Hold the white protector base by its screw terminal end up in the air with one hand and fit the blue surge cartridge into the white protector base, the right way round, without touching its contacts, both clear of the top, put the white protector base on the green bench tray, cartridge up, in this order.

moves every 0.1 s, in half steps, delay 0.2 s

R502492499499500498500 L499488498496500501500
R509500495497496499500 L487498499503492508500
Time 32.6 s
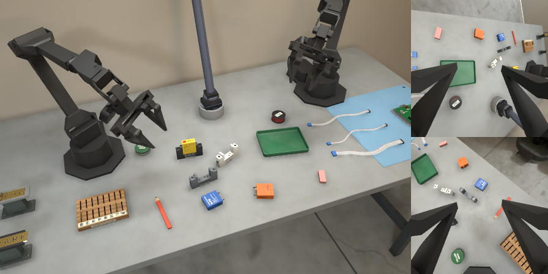C542 R463649413555581482468501405066 L566643459466581452408461500066

R521512488498490501500 L469514497510478516500
R540532477498480505500 L438538493521456528500
R562552465498470507500 L409566491533434539500
R575564455499462509500 L390586491543420546500
R582572451499458509500 L378596494546410551500
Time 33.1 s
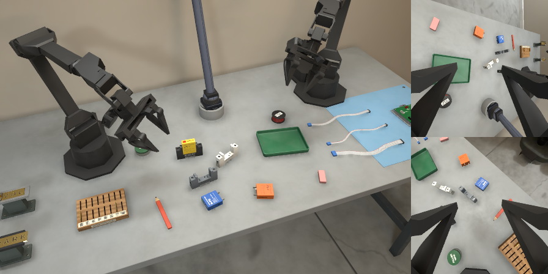C542 R466653412554583486475500403066 L561646458466581452413453483066

R583576448497456510500 L376598494550406554500
R581578449497456510500 L378596494548404555500
R576580453498456511500 L385592493547404557500
R570582457500456511500 L393590492547404557500
R561586463500454511500 L404590493547402559500
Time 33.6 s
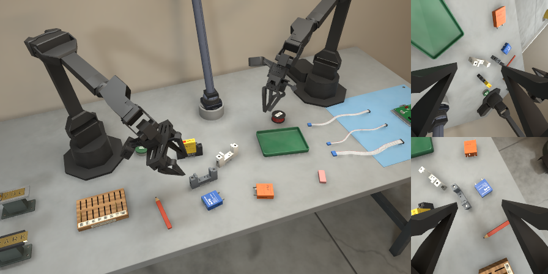C542 R481669404549587501506498400066 L540666457466584458466447422066

R552590468500452511500 L416590492547400559500
R542586474500456511500 L433584493544406556500
R531578480499460509500 L450574491540416551500
R520562486498468507500 L466558493530432542500
R514544491498476505500 L480546497524448532500
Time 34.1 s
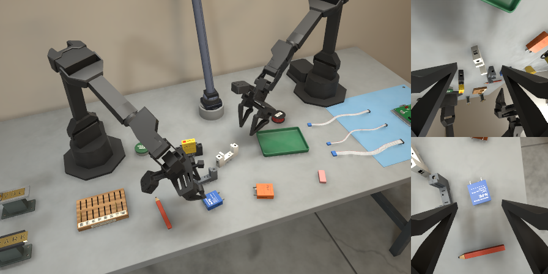C542 R490687399538591514537499407066 L525685456461583461542478412066

R511526494497484503500 L489532500516466520500
L496518500509482512500
hold
hold
R508492497 L497498497499500503493
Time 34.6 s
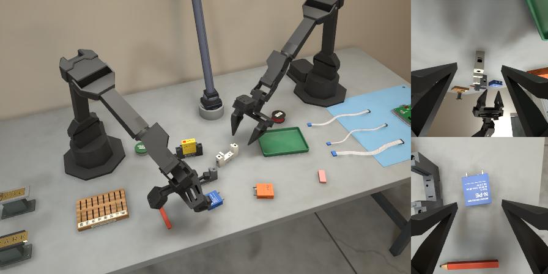C542 R491696398532593519549501413066 L522693455458582461568500427066

R505500502497494499500 L489496487496502501500
R504512505494490500500 L478498474492506501487
R505520509492486503500 L471506468490508502500
R505526509492486503500 L468514465490510502494
R508526510 L473520472
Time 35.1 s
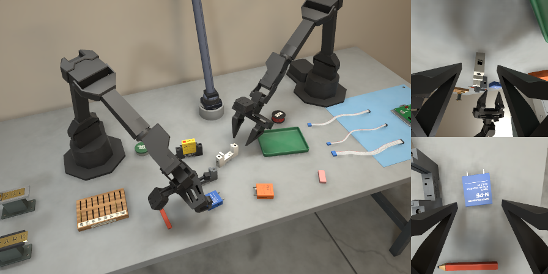C542 R492697398531593519551500414066 L521694455458582461568499426053

R507522508497494499500 L478518476494504502493
R509516507 L482512479
R507512506 L485504482
R506508504 L486498484
L489494487
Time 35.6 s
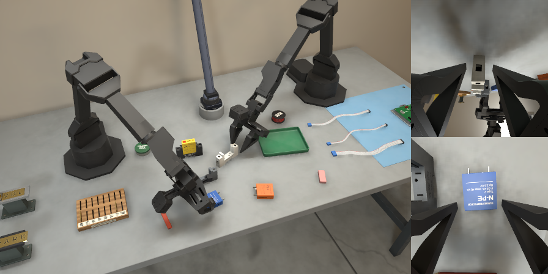C542 R492702399529594518556499417066 L518700451458582461565497424040

hold
hold
hold
R503498501499500498460 L491484488495498504461
R503498501499500498460
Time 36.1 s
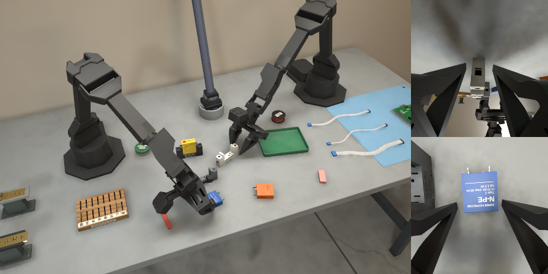C542 R493703400529594518556499417066 L517702451458582461564496424040

R503498501499500498460
R503498501499500498460
R503498501499500498460
R503498501499500498490
R503494501499500498490 L489482493
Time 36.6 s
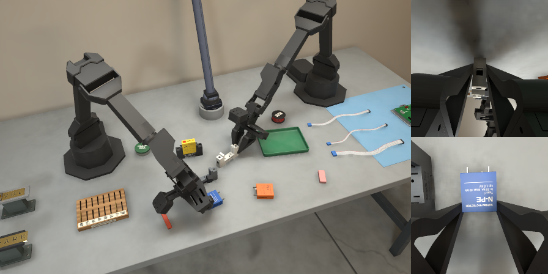C542 R493703400529594518555499417044 L517702451458581460565496424017

R501476504500500500490 L489466493498500505500
R500450506499498498500 L490442495500502504500
R497412514497492497500 L490410502508504505500
R495372521493486494500 L490378508520508508500
R493340532488478490500 L488352513533510514500
R489332547484472487500 L486346520543514518500
R483342559484466485500 L484356527553516521500
